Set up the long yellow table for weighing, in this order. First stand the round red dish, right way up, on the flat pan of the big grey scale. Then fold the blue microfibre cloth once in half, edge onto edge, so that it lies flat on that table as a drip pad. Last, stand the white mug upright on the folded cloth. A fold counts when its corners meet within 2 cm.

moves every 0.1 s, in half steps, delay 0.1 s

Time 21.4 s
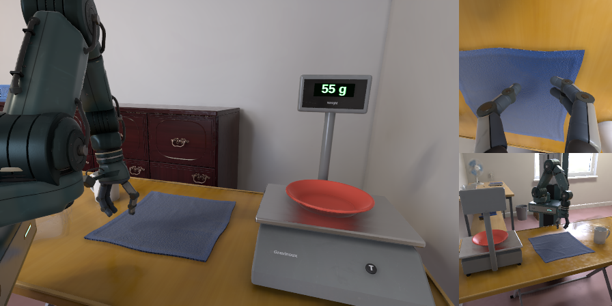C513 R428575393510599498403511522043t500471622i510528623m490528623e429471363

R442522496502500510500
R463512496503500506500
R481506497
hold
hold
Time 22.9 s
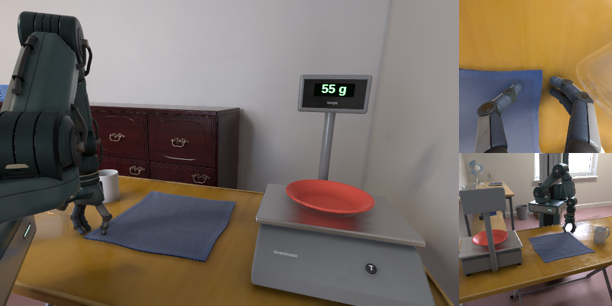C513 R417586394505600499403505523035t500476622i510526622m490526622e422477371

R510504496501500504500t500508498
R509502494502500510500t500508498i500492499m500492499
R509498494503500516500t500507498i500493499m500493499
R510496496505500519500t500507499i500493499m500494499
R510496496506500521500i500494499m500495499
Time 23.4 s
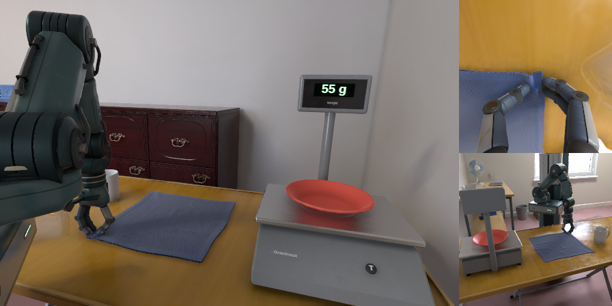C513 R419586393492600502403492523014t500487619i510515621m490516621e428477369

R511496496506500523500t500505500i500495500m500495500
R510496496506500525500t500504500i500495500m500495500
R507498495506500525500t500504500i500496500m500495500
R508498497506500523500t500504499i500495499m500495499
R508500497506500521500t500504499m500496499
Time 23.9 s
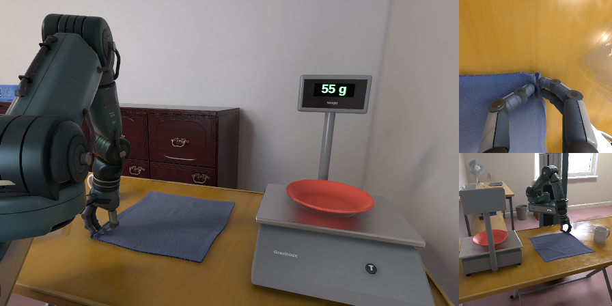C513 R421585393470595507408469522003t500492619i510509621m490510621e440481361

R508500497505500519500t500504499i500496499m500496499
R508500497i500496499
R506498497t500504499m500496499
R504486497i500496499m500495499
R506472497t500504499
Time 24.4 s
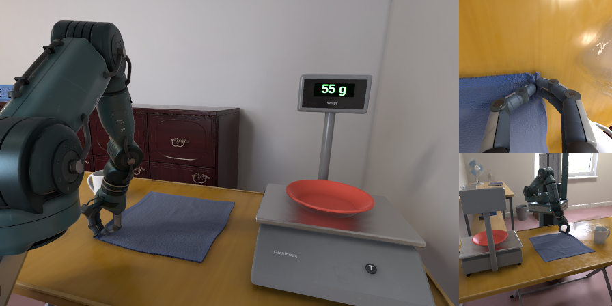C513 R422584392464593509410463522001t500493619i510508621m490509621e445482358

R507454495t500505498i500496499
R511436494i500496499m500495498
R517424493i500495499
R523418492
R537420489
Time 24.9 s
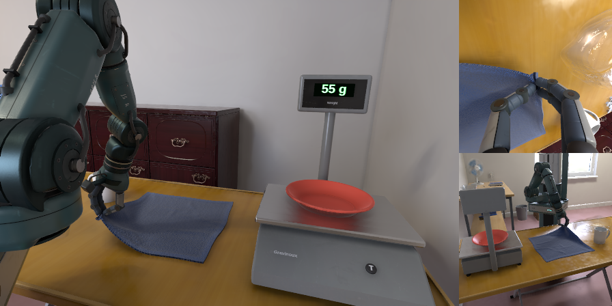C513 R427567391464593509410463522000t500493620i510507621m490509621e447471348

R550430485t500506498m500494499
R558452484
R556472484m500494498
R543486488t500506498i500496499
R527492491i500497499m500493497
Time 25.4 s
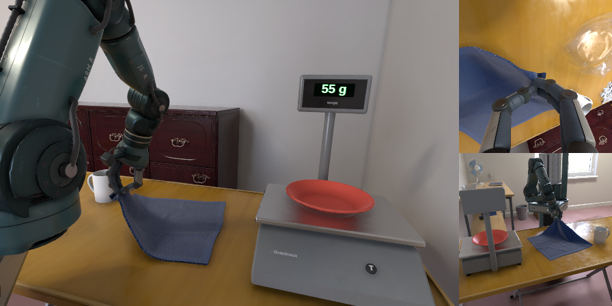C513 R441555388464593509410463522000t500496620i510503621m490508622e453467338

R513496496
R506498497t500506497i500497499m500492497
hold
hold
hold
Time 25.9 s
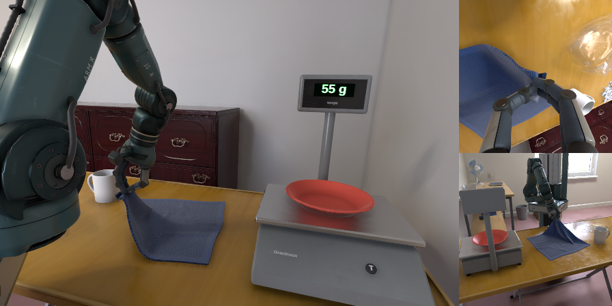C513 R443555388464593509410463522000t500496620i510503620m490508623e453467338

hold
hold
R498500498
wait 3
R514500489500496502500
R531502480500492502500
R553504466502490500500
R570508457502488498500
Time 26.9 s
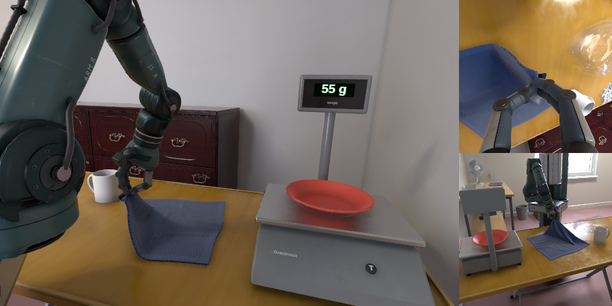C513 R447555385463593507409462518000t500496620i510503620m490508623e457467336

R583516455500486498500
R590526458498488500500
R590542470500492500500
R584556481
R569564490
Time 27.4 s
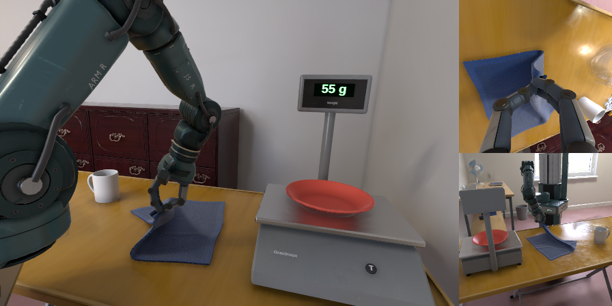C513 R471564375462593504408462509000t500496620i510503621m490508622e470474337

R556566492
R535560494
R519548495
R510538496
R506530499t500506498
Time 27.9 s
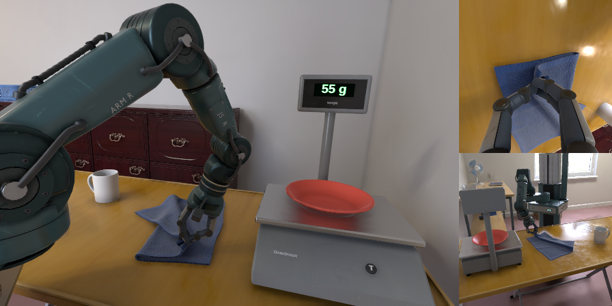C513 R482581374463593504408462509000t500496620i510503621m490508622e479485342

R502516500t500501499i500501500m500496498
Rt500493502i500508502m500503500
Rt500488502i500512502m500507500
Rt500488502i500511502m500508501
Rt500492501
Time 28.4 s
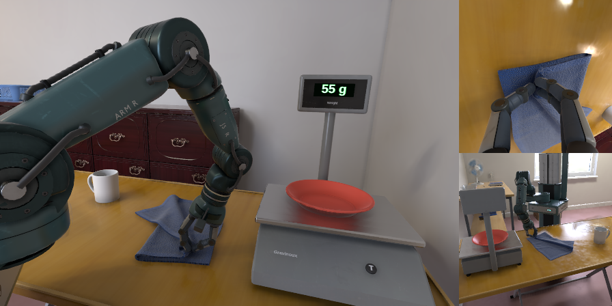C513 R483583374463593504408463509008t500488621i510510622m490512622e480486343

Rt500497501i500504501
Rm500501500
R502500498
R515500495
R530498495
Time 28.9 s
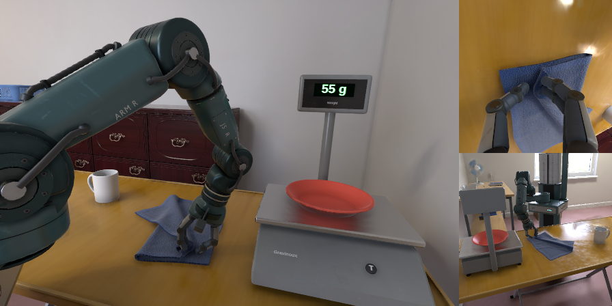C513 R484583374463593504408463509018t500483623i510515623m490516623e481487343

R544496494
R548492494
R532468496
R509442505500498498500t500496500i500504500m500504500
R475440521503488493500t500488500i500512500m500512500
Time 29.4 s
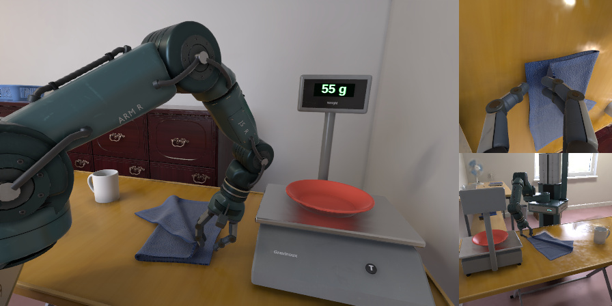C513 R493576374463593504407463509019t500483623i510516623m490516623e483486340

R447452536506478487500i500512500m500512500
R434468542505472485500
R428480543505470485500
R429486545505470485500
R432490542507468484500
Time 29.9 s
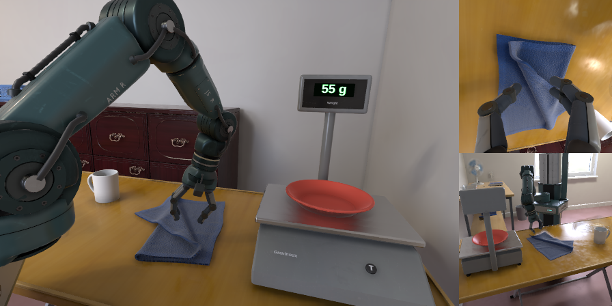C513 R476568385476597501404476483042t500471623i510528623m490528623e468477345

R434494542507468484500
R434498542505470485500
R437504544506468487500
R441508543504468489500
R442512543504468489500
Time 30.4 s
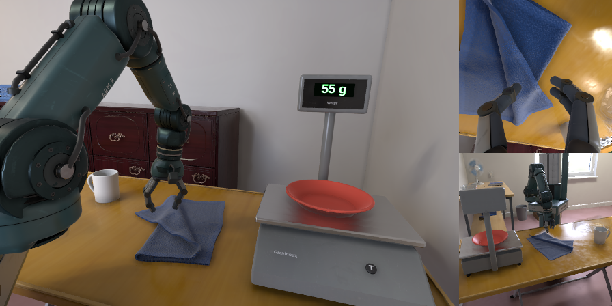C513 R457569398490599501413491451042t500471623i510528623m490528623e456476353

R442514543506468489500
R442518541504468489500
R444520540504468489500
R446520540504468489500
R450518537504468489500
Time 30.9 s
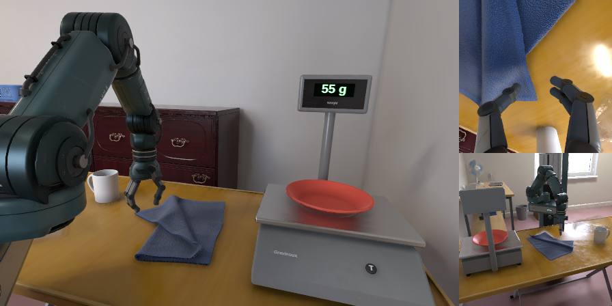C513 R443574409499600502430501429042t500471623i510528623m490528623e445480363

R460514529503476491500
R475508519503484493500
R487504508
R494500503
hold
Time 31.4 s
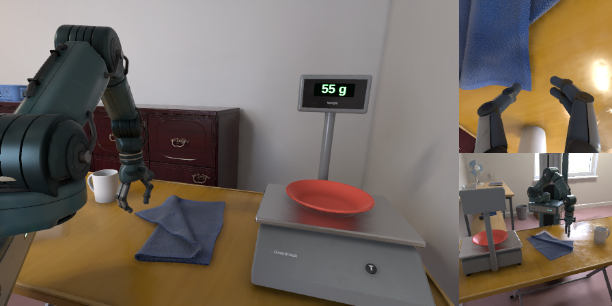C513 R437577414503600504440506420042t500471623i510528623m490528623e439482367

R500498498500498500500
hold
hold
R499508506500502500500
R501516516e500522514
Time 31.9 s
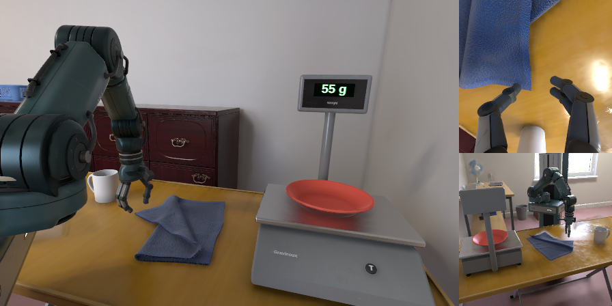C513 R437578415503600504441505420042t500471623i510528623m490528623e439483368

R503522526500504500500
R503528528
R502526522502502500500
R502522512
R501518506
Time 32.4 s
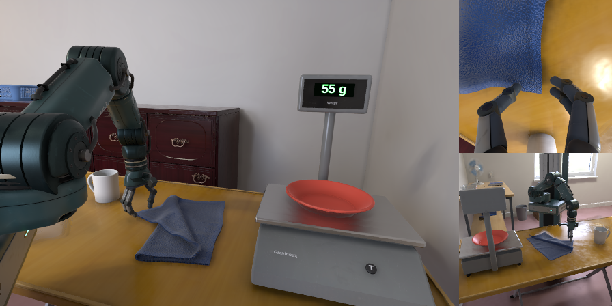C513 R438584421503600504439505421042t500471623i510528623m490528623e439490374

R500516502t500502500i500497500m500497500
R500508502t500505499
R503506504t500508498i500494499m500494499
R505506503498500502500t500512497i500491499m500491499
R505504503496500503500t500508498i500492499m500494499
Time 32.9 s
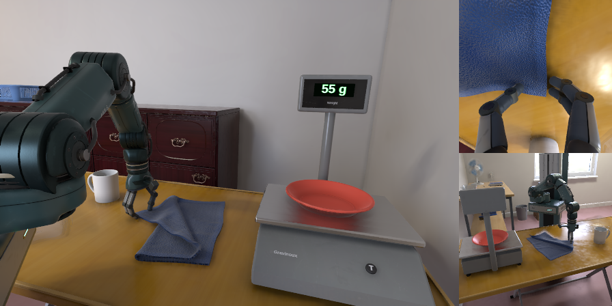C513 R438586422502600503439504421031t500479621i510524622m490524622e440492376

R507502505493500505500t500509498i500491499m500492499
R505498505489500508500t500507499i500492499m500493499
R505496503486500513500t500506499i500493499m500493499
R505496503482500515500t500505499i500494499m500494499
R505498505480500516500t500505499i500495499m500495499
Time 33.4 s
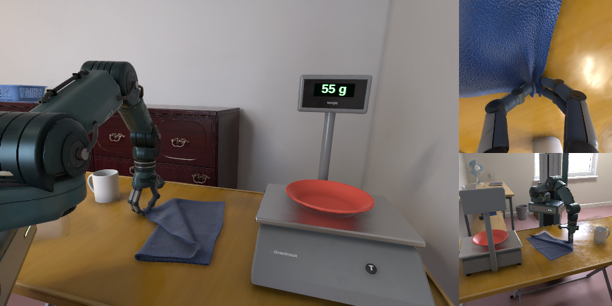C513 R440586424493599492439489422010t500489619i510514621m490514621e442497380

R505498505480500516500i500495499m500495499
R505496505480500516500t500503500
R505498505482500515500t500503500i500496500m500496500
R505500505484500513500t500503500
R505500505486500511500t500504500i500496500m500496500
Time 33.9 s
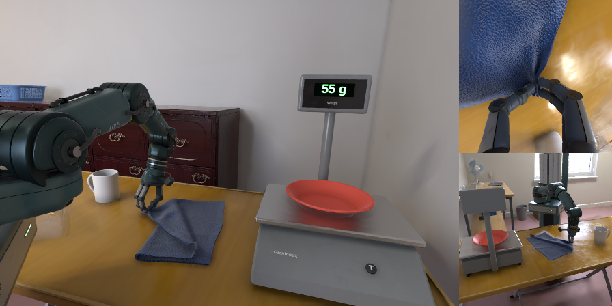C513 R441586426479594474442467426002t500493619i510510621m490510621e445507388

Rt500504499i500495499m500496499
R502498500t500504499m500495499
R506486499500506500500t500505498i500494498
R510472500500512500500m500495498
R518452499500518500500i500494498m500495498
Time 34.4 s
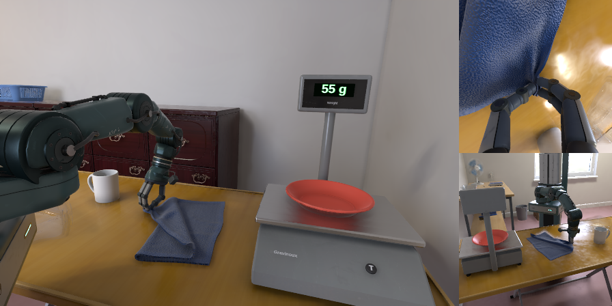C513 R443583427476593472440463429001t500494619i510509622m490509622e446509389

R526438499502524500500
R536432500504530499500
R551434501506532499500t500506498
R563444503508530497500
R574456505510530496500m500495499
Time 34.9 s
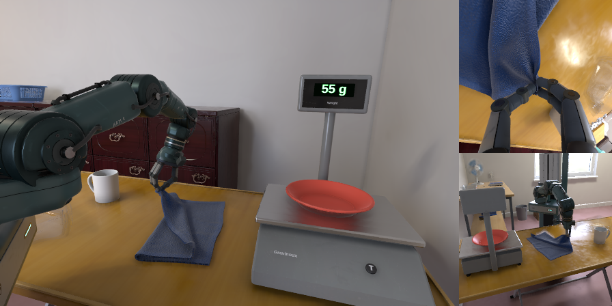C513 R455566428471594483423466446000t500494620i510508622m490508621e454500384

R574468505511526496500i500494498
R565476503511522494500t500506497m500494498
R547482500508516497500t500507497
R528488499506510497500i500494498
R514494500
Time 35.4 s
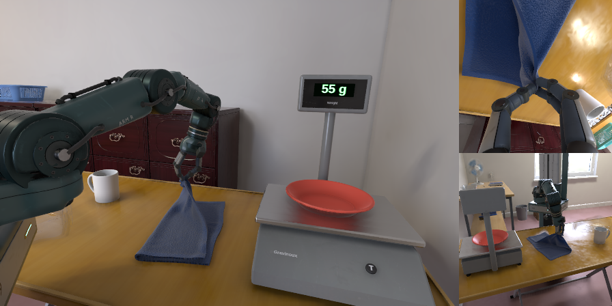C513 R470560430472596496413473460000t500494620i510508622m490507622e461498380

hold
hold
R500498498i500493497
hold
hold
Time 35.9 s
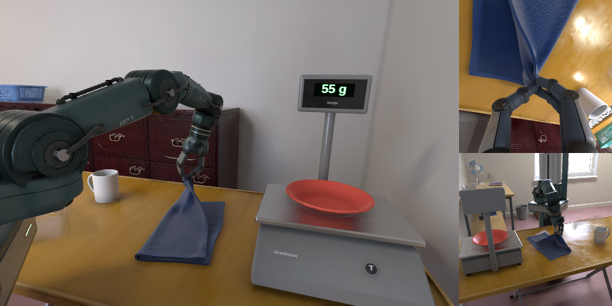C513 R471560430472596496413473459000t500494620i510508622m490507622e462499380

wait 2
R507504503504508499500
R514510512508516499500
R524516518510522498500
R528520521514528498500
R530524521516530497500
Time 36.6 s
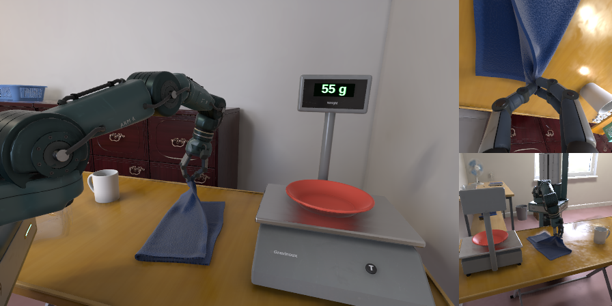C513 R476564434474596508407477472000t500494620i510507622m490507621e464500379

R532524521516528497500
R530526521517526495500
R530530519519526493500
R529534513521524490500
R528538509520520488500
